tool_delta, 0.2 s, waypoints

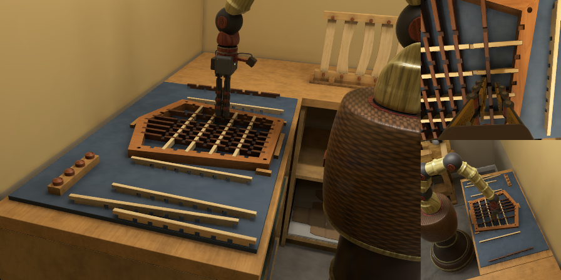R 64 469 1248, 0 100 0, 30 0 95, 19. Base. Camera 537, 2 42 91, 100 -4 0

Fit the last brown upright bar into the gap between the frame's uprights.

R510543478500500546500 B500500500
